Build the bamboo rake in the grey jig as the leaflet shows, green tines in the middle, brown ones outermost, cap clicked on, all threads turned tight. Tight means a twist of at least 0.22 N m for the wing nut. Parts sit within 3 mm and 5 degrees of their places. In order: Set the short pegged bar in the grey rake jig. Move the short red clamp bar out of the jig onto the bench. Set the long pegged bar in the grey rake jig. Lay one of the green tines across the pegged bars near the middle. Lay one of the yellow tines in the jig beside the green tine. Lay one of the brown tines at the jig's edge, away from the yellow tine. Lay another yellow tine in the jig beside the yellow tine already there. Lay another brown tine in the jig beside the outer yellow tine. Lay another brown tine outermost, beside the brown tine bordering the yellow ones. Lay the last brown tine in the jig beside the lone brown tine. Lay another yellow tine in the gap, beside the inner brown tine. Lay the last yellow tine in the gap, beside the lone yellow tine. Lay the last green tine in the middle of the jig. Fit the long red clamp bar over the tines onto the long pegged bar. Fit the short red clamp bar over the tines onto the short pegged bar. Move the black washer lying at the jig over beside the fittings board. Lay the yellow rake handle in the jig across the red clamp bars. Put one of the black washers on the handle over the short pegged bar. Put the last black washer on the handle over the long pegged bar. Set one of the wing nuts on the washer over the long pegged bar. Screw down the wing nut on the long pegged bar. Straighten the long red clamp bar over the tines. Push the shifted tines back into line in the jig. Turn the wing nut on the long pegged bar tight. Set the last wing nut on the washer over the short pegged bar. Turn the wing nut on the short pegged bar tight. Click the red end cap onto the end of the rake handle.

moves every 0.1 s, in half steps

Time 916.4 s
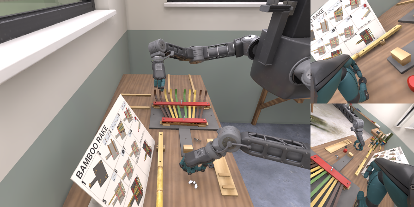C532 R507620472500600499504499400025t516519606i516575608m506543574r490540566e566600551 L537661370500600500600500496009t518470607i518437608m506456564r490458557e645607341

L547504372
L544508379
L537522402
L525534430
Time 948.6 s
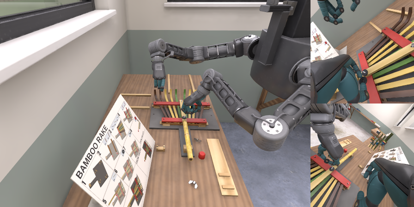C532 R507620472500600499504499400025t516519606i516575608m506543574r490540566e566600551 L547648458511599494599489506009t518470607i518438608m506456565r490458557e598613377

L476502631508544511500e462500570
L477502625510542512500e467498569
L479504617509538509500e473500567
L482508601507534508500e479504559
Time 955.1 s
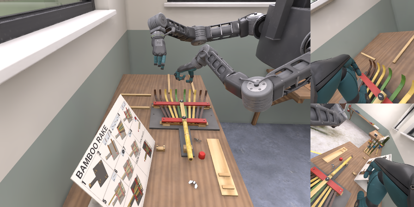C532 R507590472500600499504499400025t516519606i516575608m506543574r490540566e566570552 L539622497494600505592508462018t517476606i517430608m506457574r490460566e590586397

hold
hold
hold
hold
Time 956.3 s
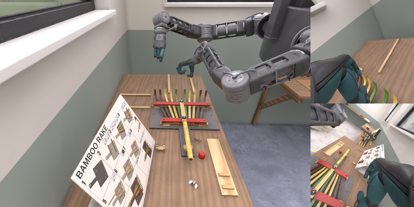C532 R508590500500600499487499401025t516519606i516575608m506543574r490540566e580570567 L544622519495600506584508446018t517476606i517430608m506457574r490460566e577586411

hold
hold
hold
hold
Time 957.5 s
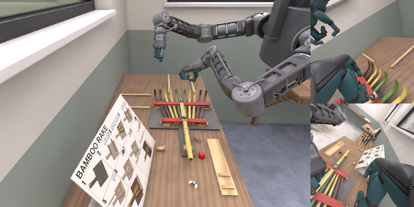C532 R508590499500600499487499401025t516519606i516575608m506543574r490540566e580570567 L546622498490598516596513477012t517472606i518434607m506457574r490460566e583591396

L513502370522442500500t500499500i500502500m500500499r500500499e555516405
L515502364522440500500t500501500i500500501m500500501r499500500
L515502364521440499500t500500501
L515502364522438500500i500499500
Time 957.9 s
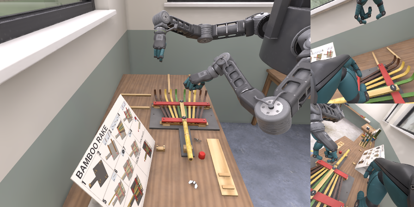C532 R508590499500600499487499401025t516519606i516575608m506543574r490540566e580570567 L548622471481595526597513521011t517472607i518435608m506457574r489460566e596594376

L514502366521438502500r501500500e572490416
L515502364521438502500
L514506366521440499500
L514524370521442499500
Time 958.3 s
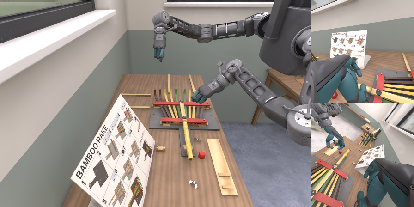C532 R508590499500600499487499401025t516519606i516575608m506543574r490540566e580570567 L550623443469590531579507561011t517472607i518434608m506457575r490460566e612591359

L513546381520446501500t500500499e571468444
L511576404515454501500e558478460
L507600429511466501500e544496480
L506620458507480499500
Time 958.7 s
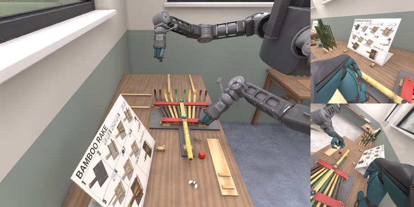C532 R508590499500600499487499401025t516519606i516575608m506543574r490540566e580569567 L552639425459586529558500582011t517471606i518434608m506457575r490460566e624587350

L503626477504488500500
L502614492
L501592498
L500564500
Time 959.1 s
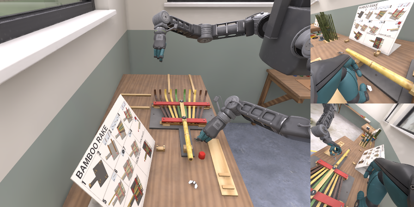C532 R508590499500600499487499401025t516519606i516575608m506543574r490540566e580570567 L552659423458586529555498584011t517471606i518434608m506457575r490460566e628594353

L500540500e495512509
L500518500
hold
hold
hold
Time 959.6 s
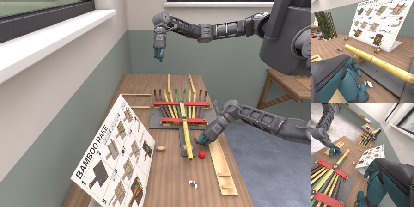C532 R508590499500600499487499401025t516519606i516575608m506543574r490540566e580570567 L552665423458586529555498584011t517471606i518434608m506457575r490460566e627596354

L496510503
L490518506
L488524510
L489522508
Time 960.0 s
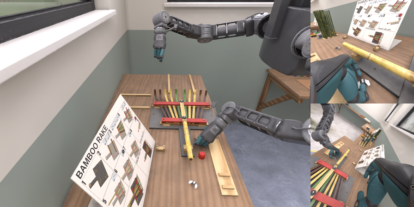C532 R508590499500600499487499401025t516519606i516575608m506543574r490540566e580570567 L550668424458586529555498584011t517471606i518434608m506457575r490460566e626598356

L494514504
hold
hold
Lt500495500i500504500
hold
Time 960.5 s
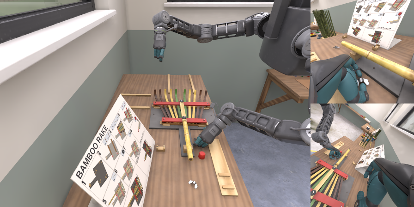C532 R508590499500600499487499401025t516519606i516575608m506543574r490540566e580570567 L549669424458586529555499584010t517471606i518435607m506457575r490460566e626599357

Li500504500
Li500504500
Li500504500
Lt500502501i500504501
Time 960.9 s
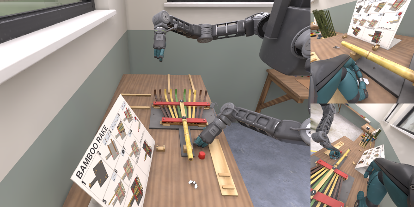C532 R508590499500600499487499401025t516519606i516575608m506543574r490540566e580570567 L549669424458586529555499584003t517467606i518440607m506457575r490460566e626599357

Lt500503500i500504500
Lt500503500i501505500
Li501505500
Li500505500
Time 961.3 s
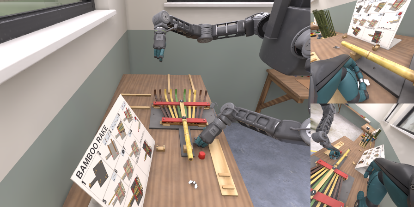C532 R508590499500600499487499401025t516519606i516575608m506543574r490540566e580570567 L549669424458586529555499584004t518469606i519445608m506457575r490460566e626599357

Li499500500
Lt500497499i500501498m500500498r500500499
Lt500496499i500502498m500500497r500500497
Lt500496499m500500497
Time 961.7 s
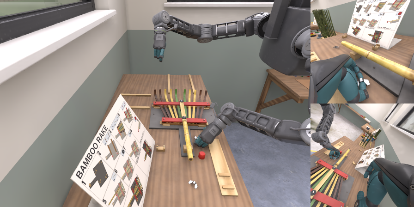C532 R508590499500600499487499401025t516519606i516575608m506543574r490540566e580570567 L550670425458586529555498584001t518467605i519447607m506457573r490460565e626599357

Lm500500497r500500497
Lt500499500i500502500m500500497r500500497
Lm500500497
Lr499499499
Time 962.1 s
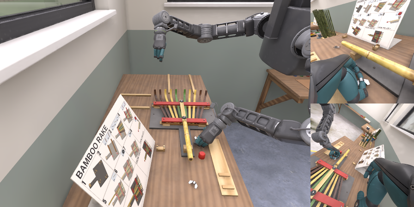C532 R508590499500600499487499401025t516519606i516575608m506543574r490540566e580570567 L550669424458586529555498584000t518466606i519447607m506457569r491460561e626599357

hold
L500494500r500499499
L500482500t500499499i501503498m500499499
L498462499m500499498r500499499
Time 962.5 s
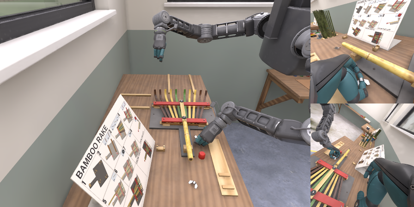C532 R508590499500600499487499401025t516519606i516575608m506543574r490540566e580570567 L550667424458586529555498584000t518466606i519447608m506456568r490459560e626599356

L497442496t500500499i501502499m500500499
L482426482i500502499
L457418460m500500501r500501501e490448470
L430428435e489440470
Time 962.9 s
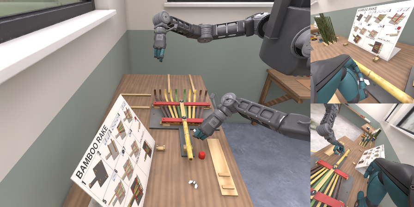C532 R508590499500600499487499401025t516519606i516575608m506543574r490540566e580570567 L544652419458586529555498584000t518467605i519447608m506456567r490459560e626592352

L412452417498500499500
L403482408
L401502404
L404526406499502502500
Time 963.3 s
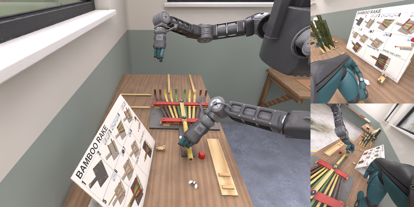C532 R508590499500600499487499401025t516519606i516575608m506543574r490540566e580570567 L524649400459587528555499584000t518467605i519447608m506456568r490459560e624584349

L413552415
L433574437t500498500i501503498e475526523
L462584465i501504498m500500499r500499499e478532525
L485574486t500498500
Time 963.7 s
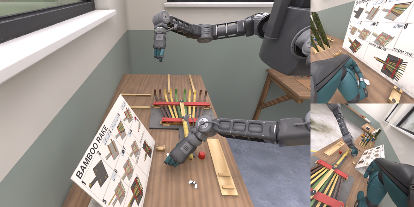C532 R508590499500600499487499401025t516519606i516575608m506543574r490540566e580570567 L512663389459586529556499583000t518466606i519446608m506456567r490458560e620588352

L499554497t500498499m500500498r500499498
L502530501t500499499i500502498m500500499r500500499
L500514500t500500499i500500499m500500501r500501501
Lt500503501i500498500
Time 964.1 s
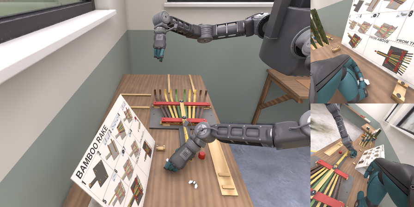C532 R508590499500600499487499401025t516519606i516575608m506543574r490540566e580570567 L512669389458586529556499583000t518466606i519445608m506456567r490459559e619592355

Lt500505501i500496500
Lt500508500i499488500m500500502r500500502
Lt500505501i499490500m500501504r500501504
Lt500501500i499494500m500501505r500501504
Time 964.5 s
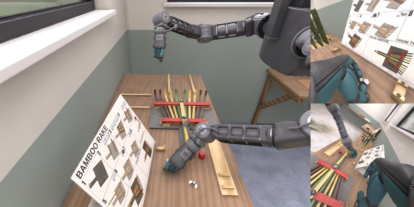C532 R508590499500600499487499401025t516519606i516575608m506543574r490540566e580570567 L512669389458586528556499583013t518473607i518435608m506457570r490460563e619592355

Li499499500m500500504r500500503
Lm500500503r500500502
hold
Lr500500501
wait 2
L505490498
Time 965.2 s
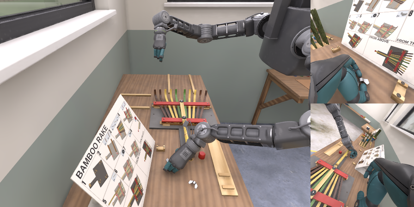C532 R508590499500600499487499401025t516519606i516575608m506543574r490540566e580570567 L512669389458586528556499583012t518472607i517434608m506457574r490460566e619592355

L509480496500498500500t499506500i499494500
L510468494501492498500t498511502i499489500
L506462496503482499500t498510502
L504468502504464497500t498505500
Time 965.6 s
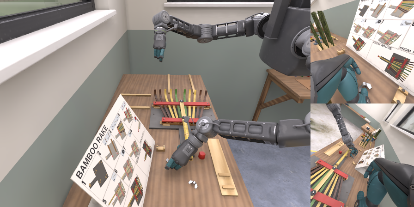C532 R508590499500600499487499401025t516519606i516575608m506543574r490540566e580570567 L513662388456586525548498588027t516482608i516424608m506457574r490460566e620589353

L504482506507448495500t500502499
L503492511508436493500e463532542
L502498510508430493500e454534551
L500500509508428493500t500500499
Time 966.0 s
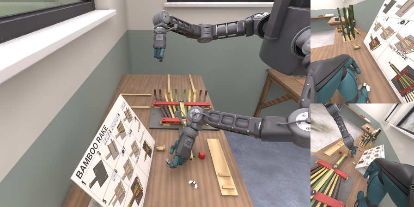C532 R508590499500600499487499401025t516519606i516575608m506543574r490540566e580570567 L514661389452587510504491600028t516483607i516423608m506457574r490460566e614595360

L500500509509428491500
L502500510509428491500
L502500510508428493500
L501502507508430493500e452514568
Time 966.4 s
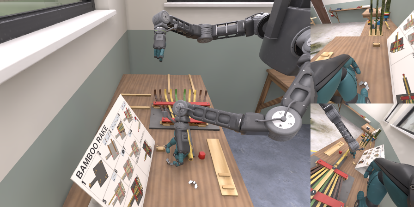C532 R508590499500600499487499401025t516519606i516575608m506543574r490540566e580570567 L515661390457590492454486588028t516483607i516423608m506457574r490460566e604602374

L501502507508436493500
L500504504507446495500
L500508504505456496500
L501510503504470497500
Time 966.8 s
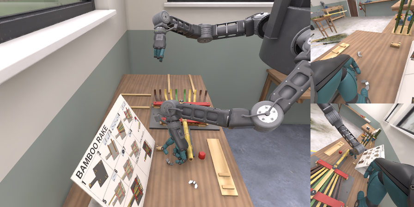C532 R508590499500600499487499401025t516519606i516575608m506543574r490540566e580570567 L515662391466592482425484565028t516483607i516423608m506457574r490460566e597603385

L499510502503484499500
L500508500501492498500
hold
hold
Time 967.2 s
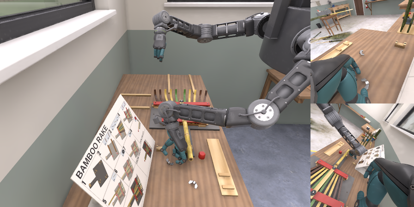C532 R508590499500600499487499401025t516519606i516575608m506543574r490540566e580570567 L515663391467593481422484560028t516483607i516423608m506457574r490460566e595603389

hold
L497510496500502500500
L494520495
L491526495501504503500
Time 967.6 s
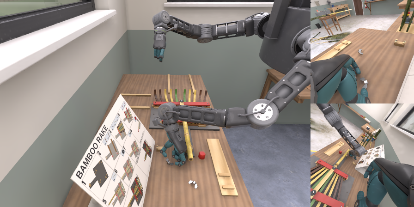C532 R508590499500600499487499401025t516519606i516575608m506543574r490540566e580570567 L514666390467593482422484561028t516483607i516423608m506457574r490460566e595603389

L491524495
L496516495
hold
hold
Lt500495500i500505501
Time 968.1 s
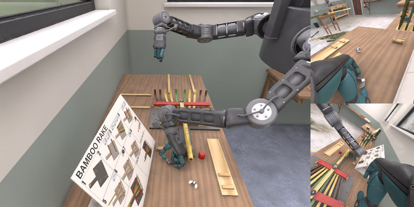C532 R508590499500600499487499401025t516519606i516575608m506543574r490540566e580570567 L513668390466592482423484562028t516483607i516424607m506457574r490460566e594603390

Li500505500
Li500505500
Lt501498500i501505500
Lt501498500
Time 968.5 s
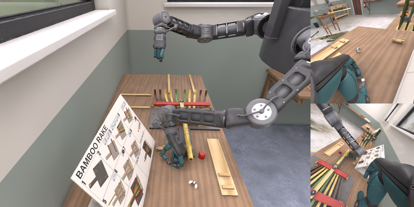C532 R508590499500600499487499401025t516519606i516575608m506543574r490540566e580570567 L513668390466592482423484562020t516478607i517430607m506457574r490460566e594603390

Lt500502500i500500501
Lt500500499i500501499m500500499r500500499
Lt500498499i500503499m500500497r500500497
Lt500498499
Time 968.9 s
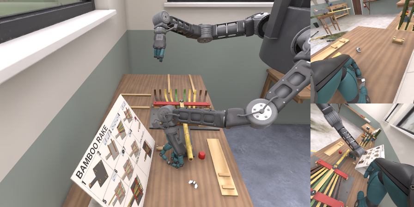C532 R508590499500600499487499401025t516519606i516575608m506543574r490540566e580570567 L513668390466592482423483562020t517478606i517431607m506457573r490460564e594603390

Lt500497499i501504499m500500497r500500497
Li501505499m500500497r500500497
Lm500500497
Lt499499500i500504499m500500497r500499497
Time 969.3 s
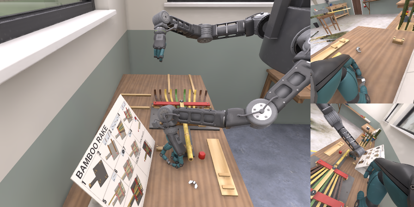C532 R508590499500600499487499401025t516519606i516575608m506543574r490540566e580570567 L513668390466592482423483562019t517477606i517431608m506457569r490460561e594603390

L498500499
L500490500m500499498
L500476500500502500500m500499499
L500460500499510493500r500500501
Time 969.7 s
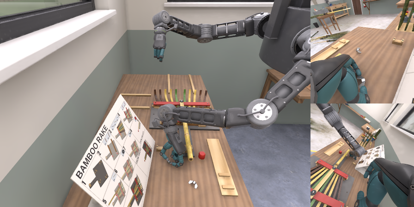C532 R508590499500600499487499401025t516519606i516575608m506543574r490540566e580570567 L513666390466592483424483562019t517477606i517430608m506456566r490459559e595603389

L497454501497522485500m500500501
L495464504494536472500m500500502e480474494
L494480508490548461500
L494490508491556455500
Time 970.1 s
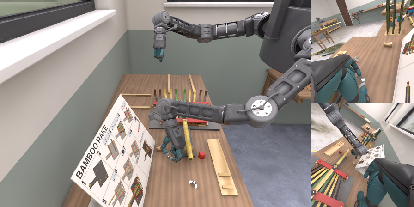C532 R508590499500600499487499401025t516519606i516575608m506543574r490540566e580570567 L513659391479597485439499579019t517477606i517430608m506456568r490459560e591599388

L495496511491558453500
L495498511491560453500
L494500512491560453500
L494500512492560453500
